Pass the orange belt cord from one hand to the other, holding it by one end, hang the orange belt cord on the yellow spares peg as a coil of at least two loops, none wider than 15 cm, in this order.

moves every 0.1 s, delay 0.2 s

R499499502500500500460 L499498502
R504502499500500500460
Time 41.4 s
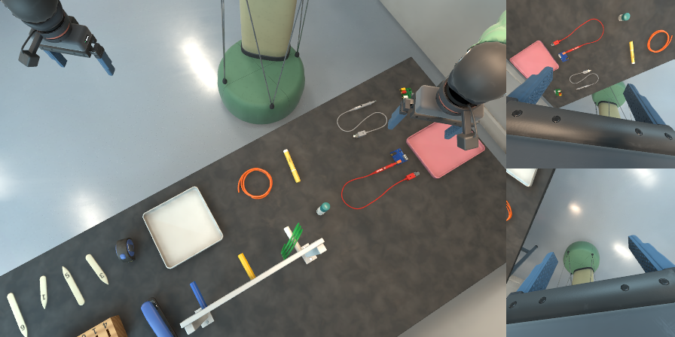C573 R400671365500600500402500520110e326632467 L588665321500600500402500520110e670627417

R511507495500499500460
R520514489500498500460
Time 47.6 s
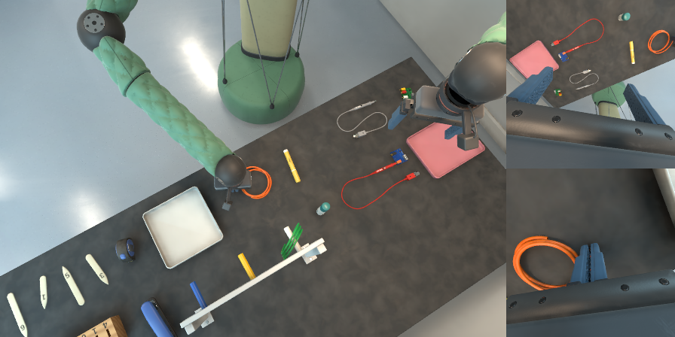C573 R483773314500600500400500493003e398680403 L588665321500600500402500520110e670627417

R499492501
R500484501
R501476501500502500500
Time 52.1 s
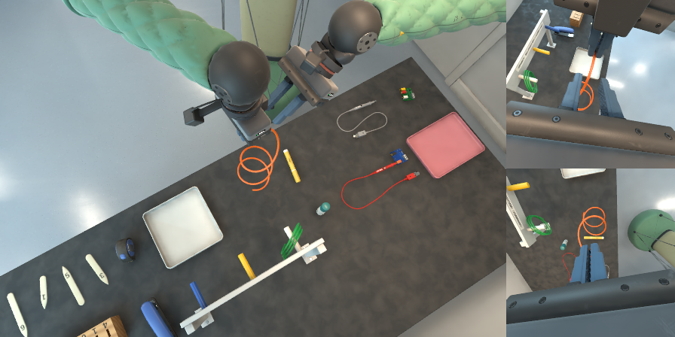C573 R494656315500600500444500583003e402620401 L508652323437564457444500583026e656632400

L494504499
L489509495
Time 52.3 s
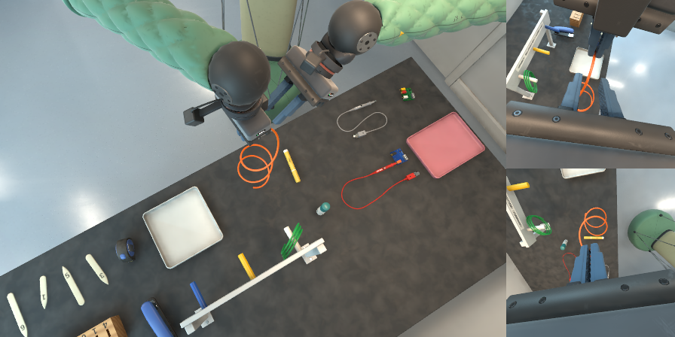C573 R494656315500600500444500583003e402620401 L508652323437564457444500583026e656632400

L485513492
L485513492
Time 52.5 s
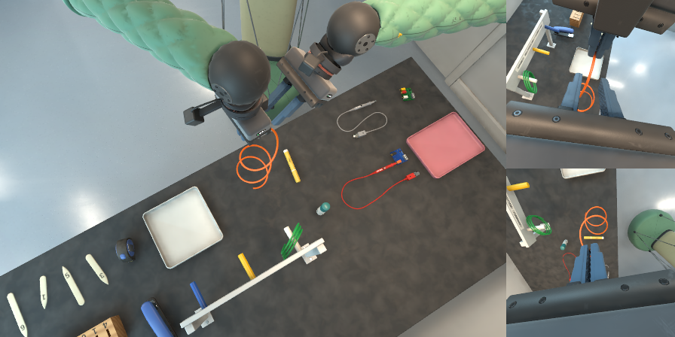C573 R494656315500600500444500583003e402620401 L506654323437564457444500583026e655633400

L488510494500500501500
L491507497
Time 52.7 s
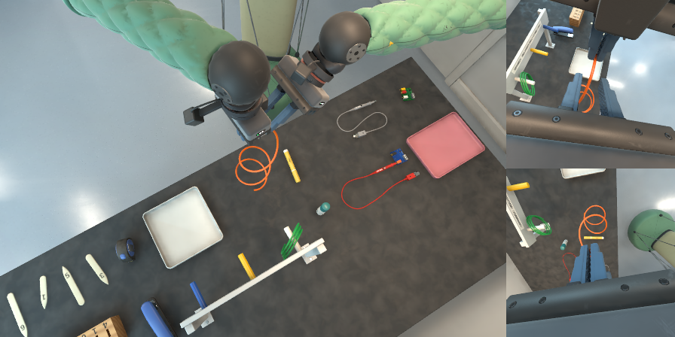C573 R494656315500600500444500583003e402620401 L503657320437565457444500583026e653634398

L496502499
hold
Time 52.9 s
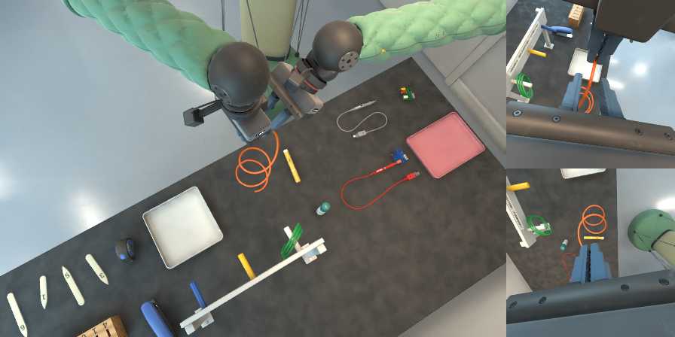C573 R494656315500600500444500583003e402620401 L501659319436564457444499583026e651635396

L499498502
L499498502500500500474
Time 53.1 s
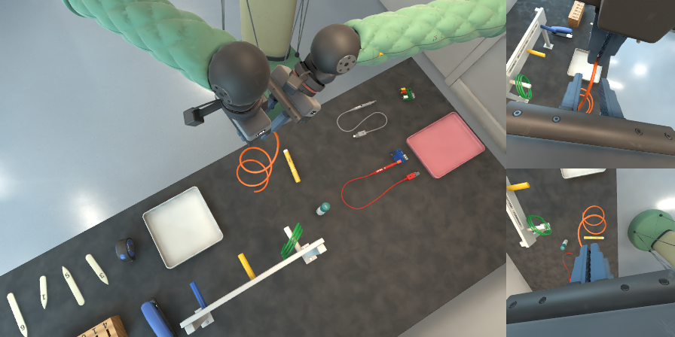C573 R494656315500600500444500583003e402620401 L501660319436564457444499583026e650635395

hold
hold
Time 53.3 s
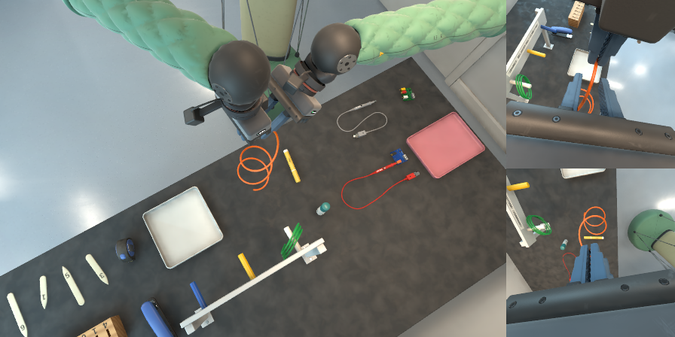C573 R494656315500600500444500583003e402619401 L501660319436564457444500583026e650635395

hold
L499499502
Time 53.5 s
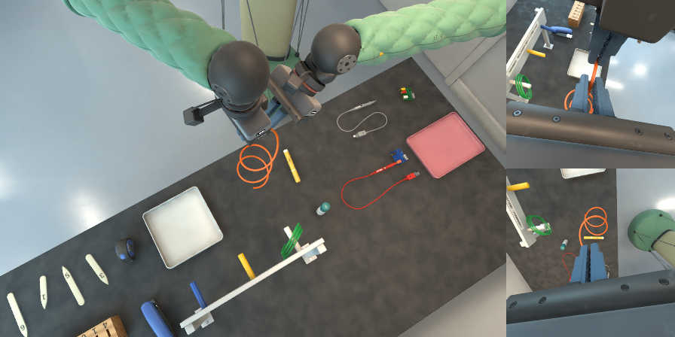C573 R494656315500600500444500583003e402620401 L501660319436564457444499583004e650635395

hold
hold
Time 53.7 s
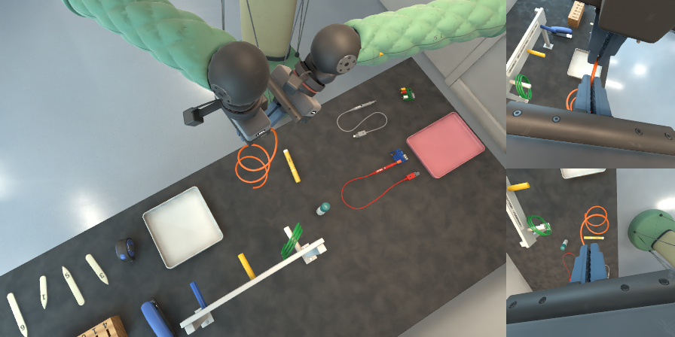C573 R494656315500600500444500583003e402620401 L501660319436564457444499583003e650635395

hold
hold
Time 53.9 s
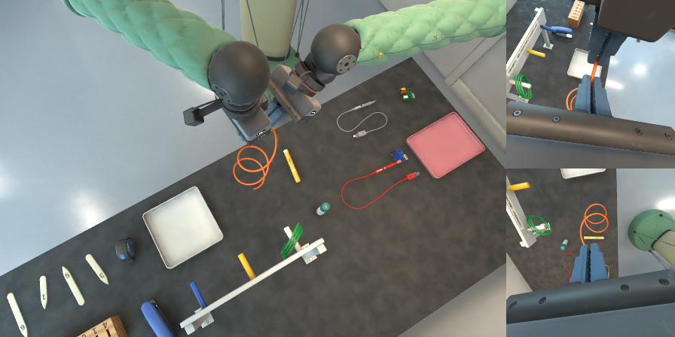C573 R494656315500600500444500583003e402620401 L501660319436564457444499583003e650636395

R499498502500500500521
hold
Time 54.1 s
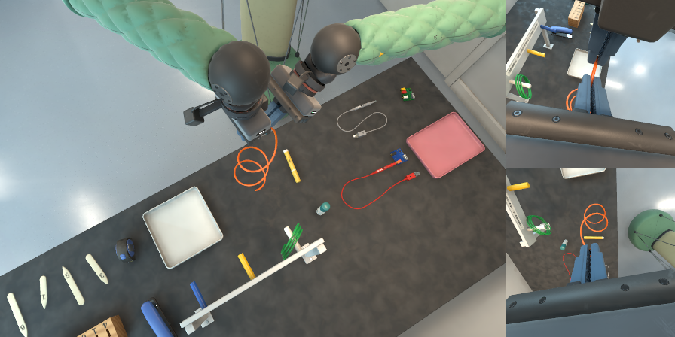C573 R494656315500600500444500583003e402620401 L501660319436564457444499583003e650635395

hold
hold
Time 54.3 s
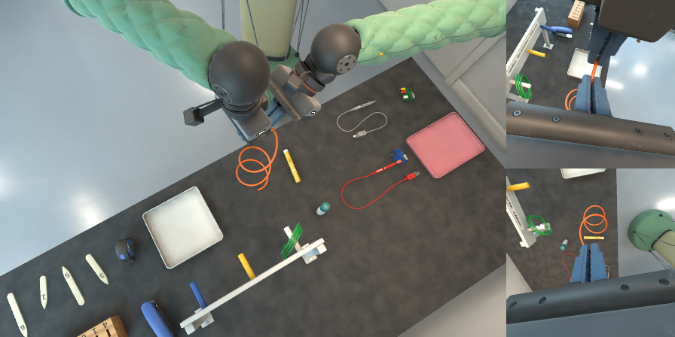C573 R494656315500600500444500583003e402620401 L501660319436564457444499583003e650636395

hold
R499499501
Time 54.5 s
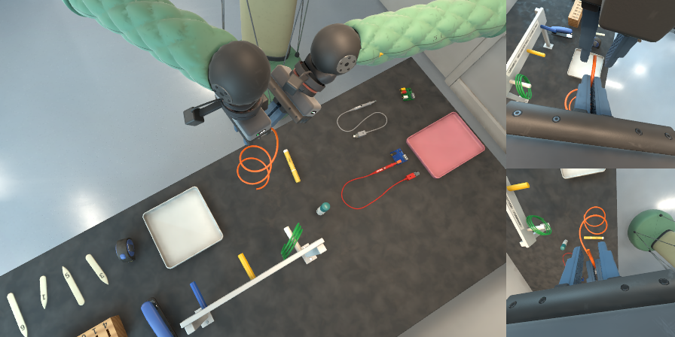C573 R494656315500600500444500583024e402619401 L501660319436564457444499583003e650636395

R494497498 L498499501500500499500
R484493493 L498502500501500498500e492499494
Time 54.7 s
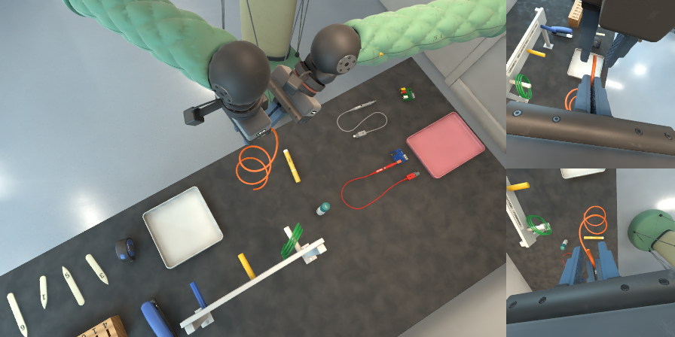C573 R494656315500600500444500583024e402619401 L501660319436564457444499583003e650636395

R471488490 L497506498503500497500
R459486491 L496510496504499496500
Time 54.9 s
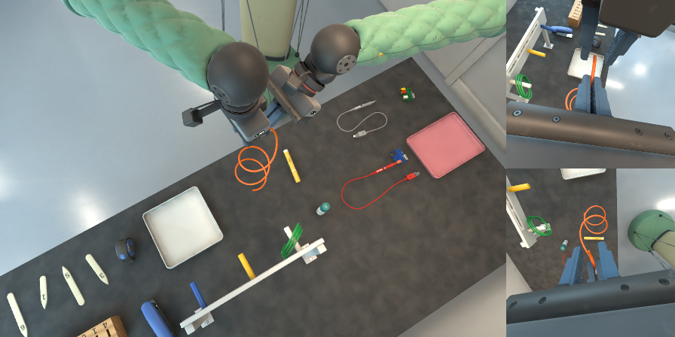C573 R493656314500600500444500583024e402620401 L501660318437565457444500583003e650635395

R450487498500500499540 L495515495506498494500
R447490508500500499540 L495519493508497492500
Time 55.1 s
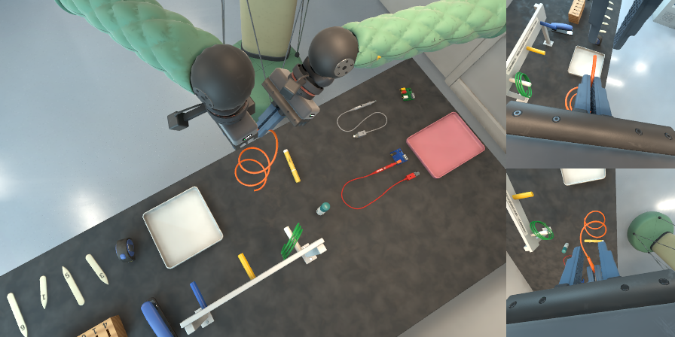C573 R486653311500600500444500583024e400619402 L500662318438567459444499583003e649634394

R447493516500500500540 L495524491509497490500
R448494520500500500540 L495529489510496489500e470501480
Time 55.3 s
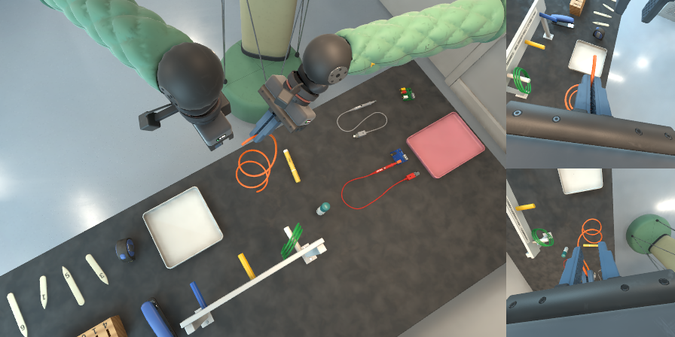C573 R475651311501600500444500583026e394618405 L499666316442572461442497582003e646634392

R451495521500500500540 L495536489511496488500e465501478
R454495521501500500533 L495544492512496487500e463503478
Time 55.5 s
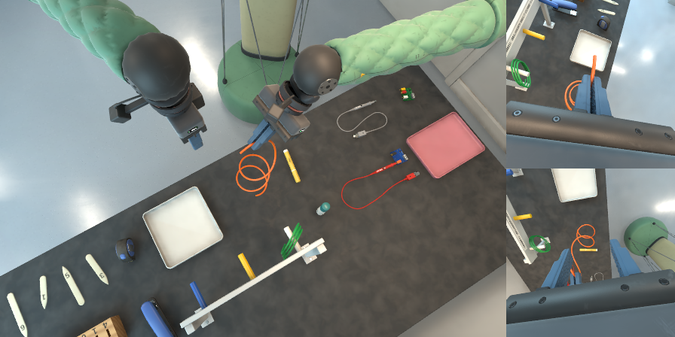C573 R464650315501600500444501583069e385619409 L498672313449578465440496580003e642634389

R460496518 L496551496511496487500
R470497513 L497553501509497488500
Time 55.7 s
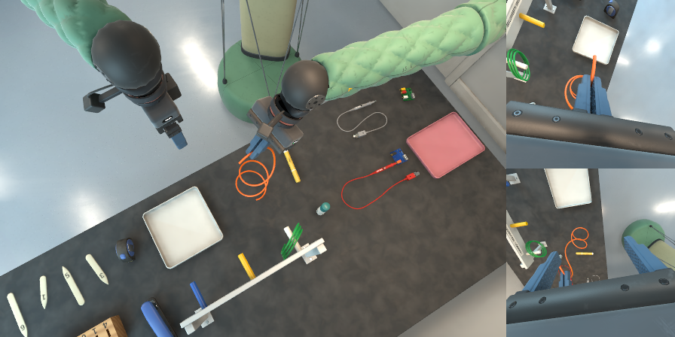C573 R454649319501600500444501583108e376619414 L497680311456585471438495578003e636633386

R483497508 L498552505507498489500e471515484
R492498506e500501500 L499555507506498490500e473517484
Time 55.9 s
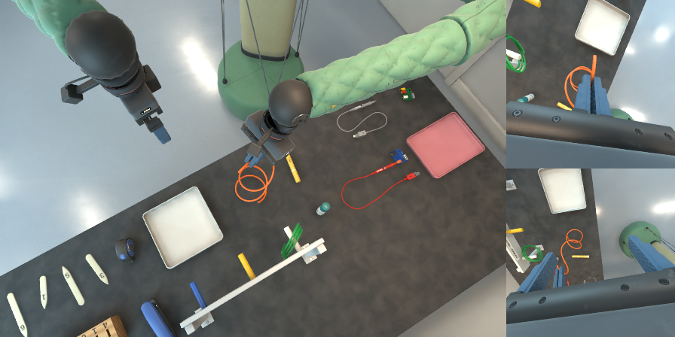C573 R446649322501600500444500583110e369620418 L497691310465591477435495576003e630634382

L500552507506498491500e473520486
L500552508506498491500e473520487
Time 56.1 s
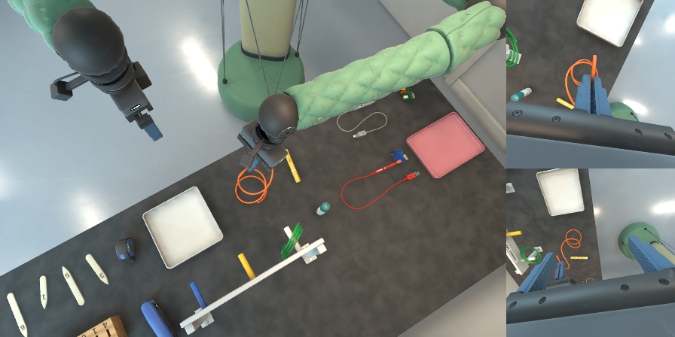C573 R443649323501600500444500583110e366620421 L496703311473594481434496575003e625637380

R501498501 L499552509506498491500e471520487
L498552509505498491500
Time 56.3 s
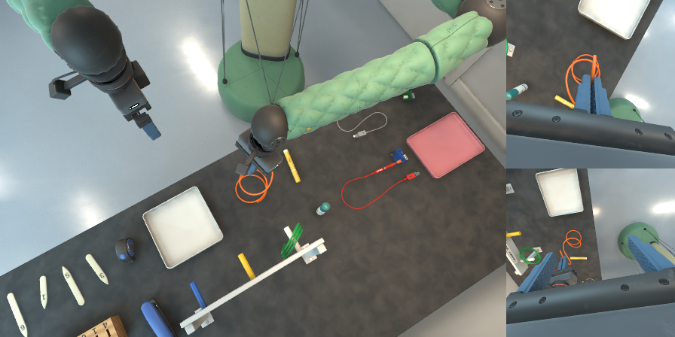C573 R443649324501600501444500583110e366619421 L496714312479597485433497574003e621640378

L498549511505499492500
L497548513505499493500e472525490
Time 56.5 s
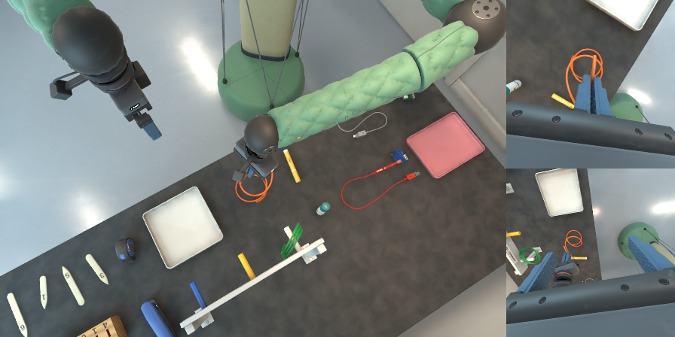C573 R443649323501600501444500583110e366619421 L496726314486598489431498573003e617643375

R500498502 L497543515504499494500e475522492
L496539518503500495500e477522493
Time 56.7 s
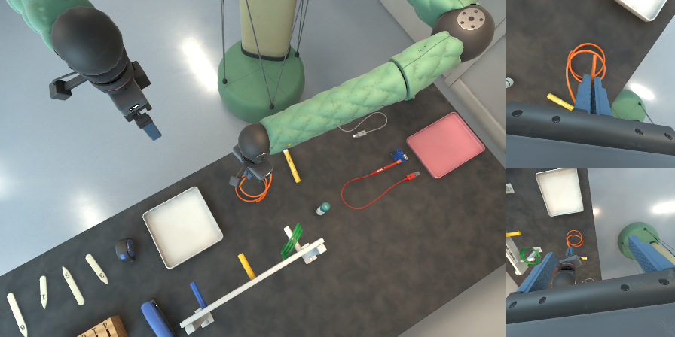C573 R443649323501600501444500583110e366619421 L495737316491599493431499572003e612647374

L496537520503500496500e481522495
L496536519503500497500
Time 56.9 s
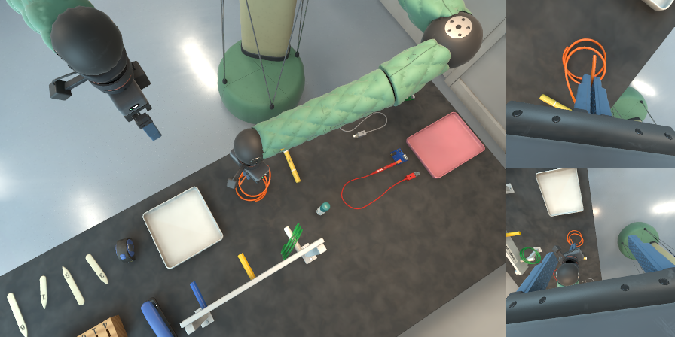C573 R443649323501600501444500583110e366619421 L495746319496600496430500571003e608651372

L497534516503500498500
L498530511
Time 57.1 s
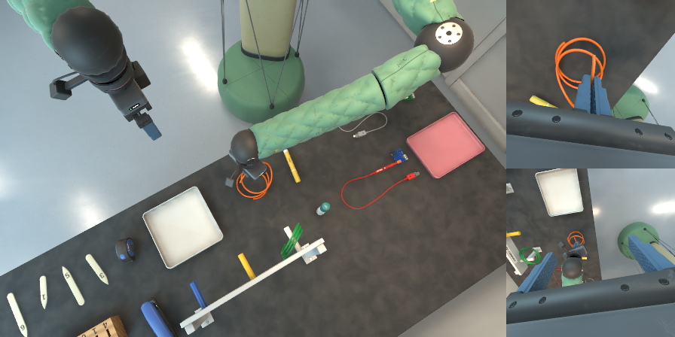C573 R443649323501600501444500583110e366620421 L494754323498600498430500572003e606654372

L498524507500500499500
L499518503e487513498
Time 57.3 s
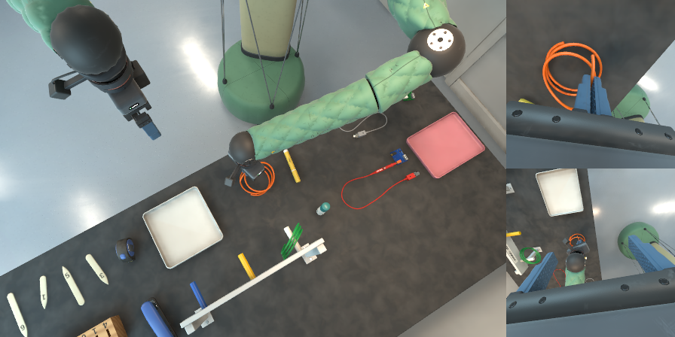C573 R443649323501600501444500583110e366619421 L493761326500600500430500572003e604659371

L500511502500500500538
L501504501
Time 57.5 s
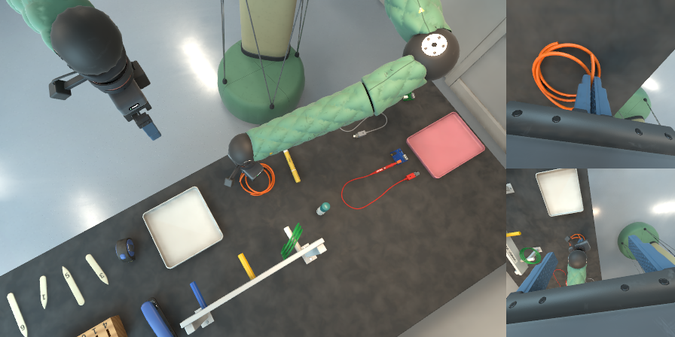C573 R443649323501600501444500583110e366619421 L493766327500600500430500572003e602662371

hold
hold
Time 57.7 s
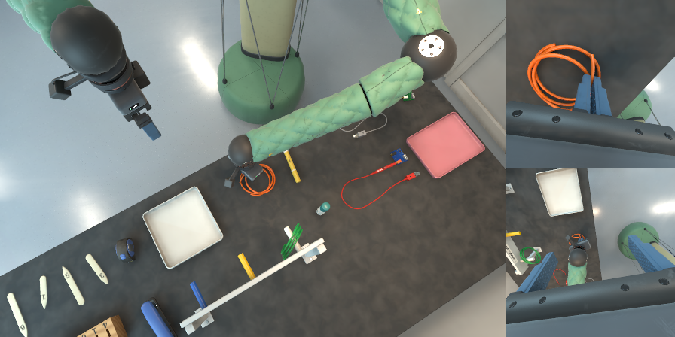C573 R443649323501600501444500583110e366619421 L493769327500600500430500572003e601663371

hold
hold
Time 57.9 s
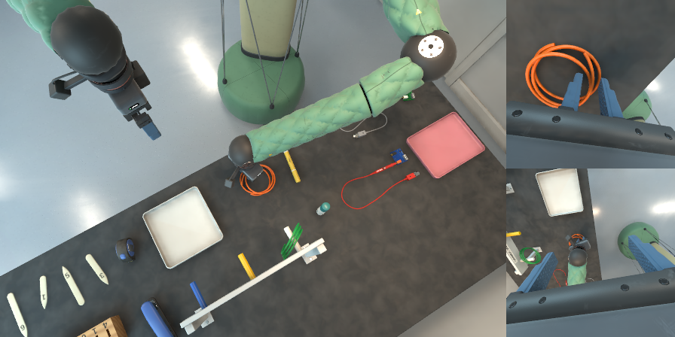C573 R443649323501600501444500583110e366619421 L493769327500600500430500572036e601663371

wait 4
R502498502 L501498501
hold
hold
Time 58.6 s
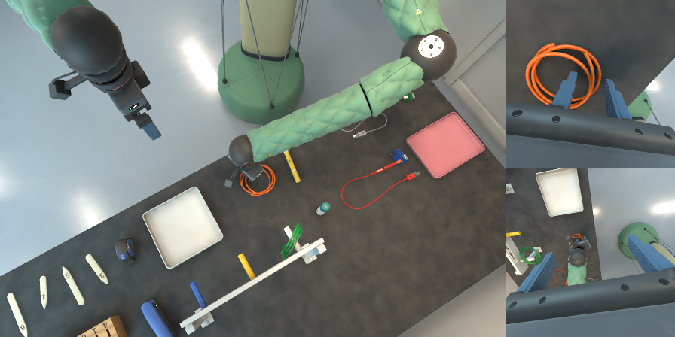C573 R443649323501600501444500583110e366619421 L493769327500600500430500572041e601663371

hold
L505499507500508500500
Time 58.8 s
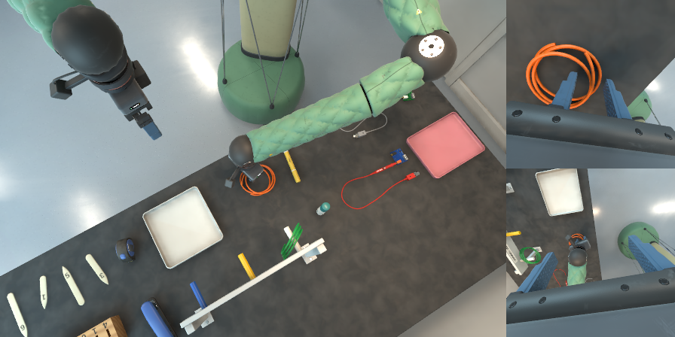C573 R443649324501600501444500583110e366619421 L493769327500600500430500572041e601663371

L510499513500515500500
L513499514500519500500
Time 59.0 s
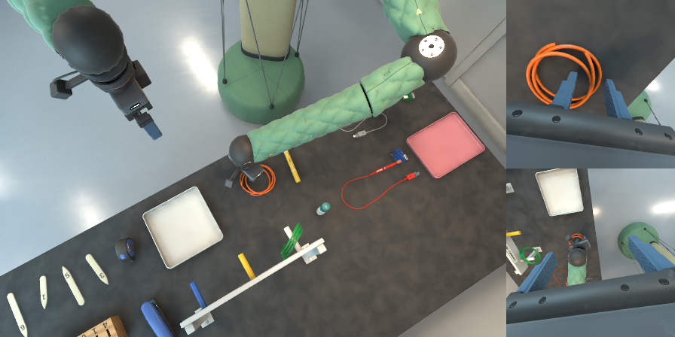C573 R444649324501600501444500583110e366619421 L493769327500600500430500572041e601663371

L513499512500519500500
L515502509500519500500e506501502
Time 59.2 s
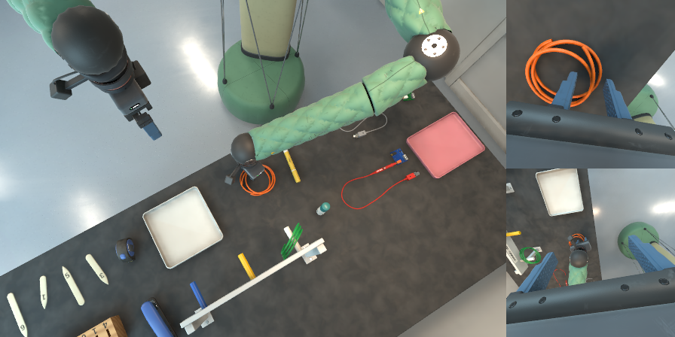C573 R443649323501600501444500583110e366619421 L495769329500600500438500579041e604663372

L516504507500519500500
L511507503500518500500
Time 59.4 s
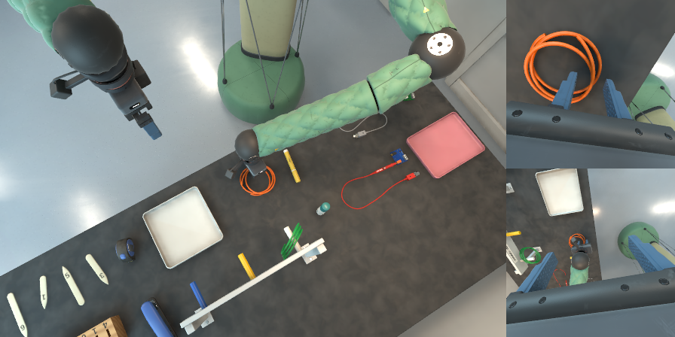C573 R443649324501600501444500583110e366619421 L498769332500600500450500586041e607662373

L507509502500517500500
L502506501500511500500
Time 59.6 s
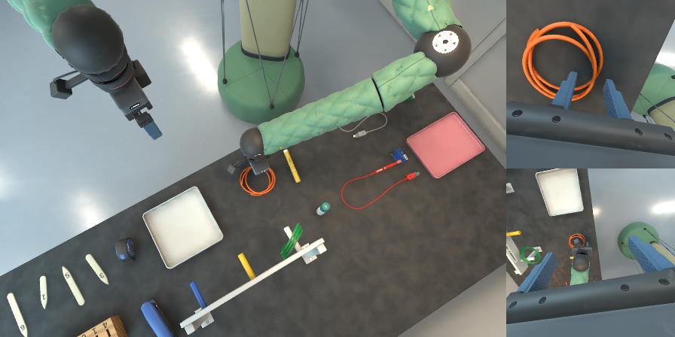C573 R444649324501600501444500583110e366619421 L501770333500600500462500593041e609662373

hold
L500500501
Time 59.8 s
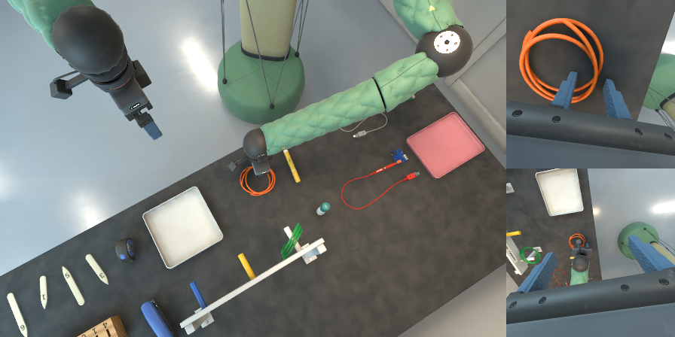C573 R444649324501600501444500583110e366619421 L502772333500600500475500597041e610663374

L500499502500500500460
L500499502500500500460
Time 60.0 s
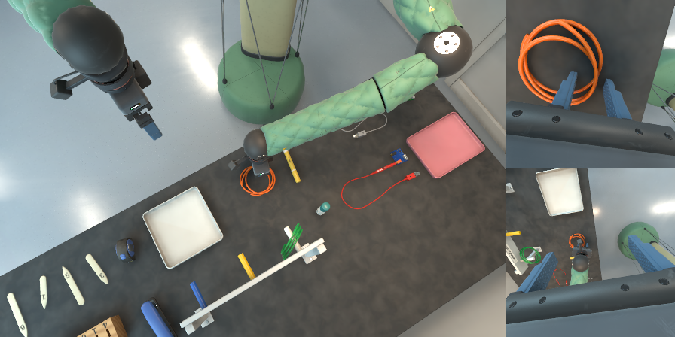C573 R444649323501600501444500583110e366619421 L503772333500600500478500598042e610663374

L500499501500500500460
L500499501500500500475
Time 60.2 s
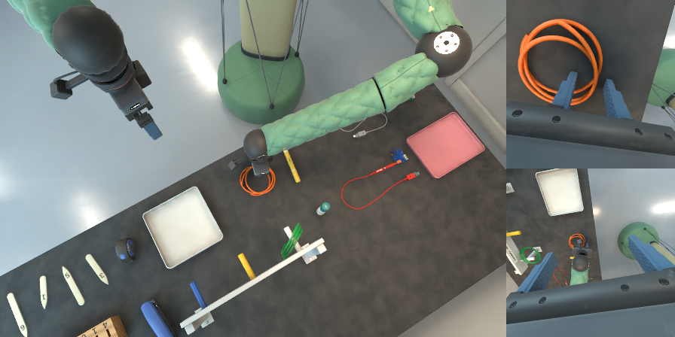C573 R444649324501600501444500583110e366619421 L503772333500600500478500598042e610663374

hold
L500500501
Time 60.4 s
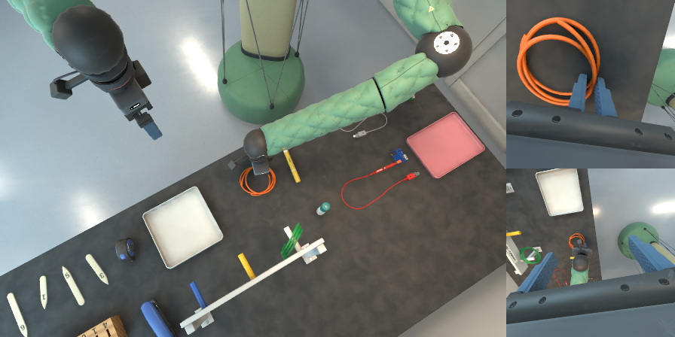C573 R444649324501600501444500583110e366619421 L503772333500600500478500598005e610663374

L500498501
L500492501
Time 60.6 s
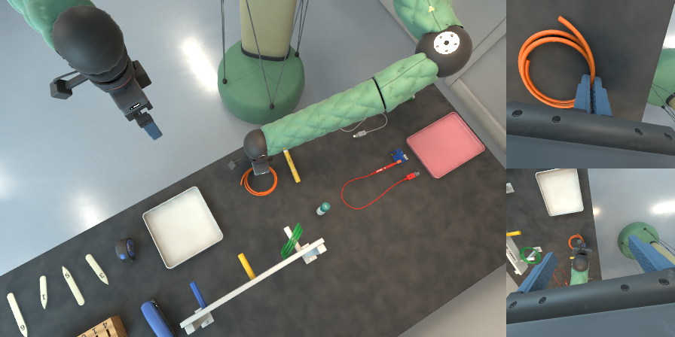C573 R444649324501600501444500583110e366619421 L503772333500600500478500598004e610663374

L500485501
L500476500499500500500e497490498
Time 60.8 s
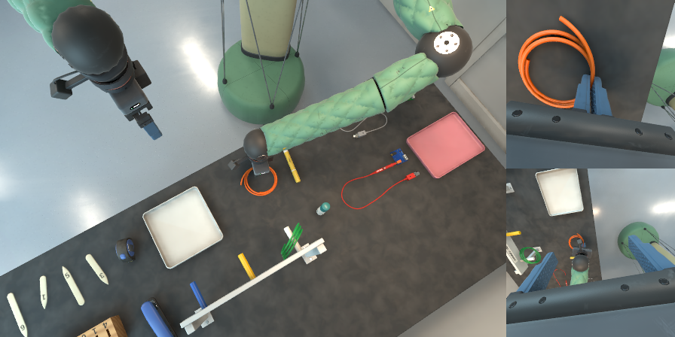C573 R444649324501600501444500583110e366619421 L503772333500600500478500598004e610663374

L500468500498499501500e501486499
L499459498496497502500e506483501
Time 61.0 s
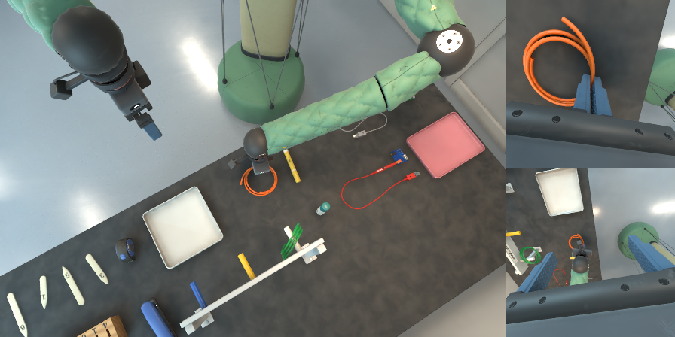C573 R444649323501600501444500583110e366619421 L503769333500600500478500598004e611662374

L499454497495495504500e510484503
L498448494493493506500e512481504
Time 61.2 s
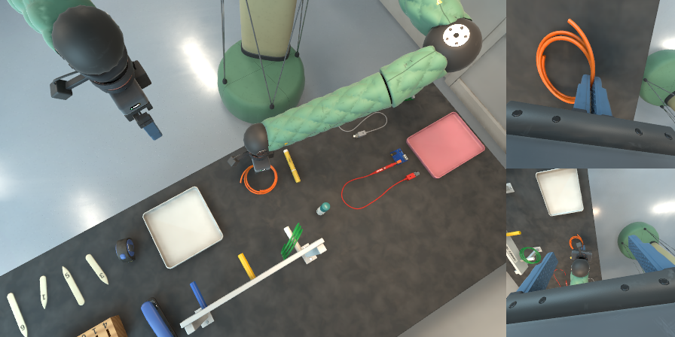C573 R444649323501600501444500583110e366619421 L503762333499600498477502597004e612658374

L497446492492492506500e512483504
L496445488492492507500e509483504
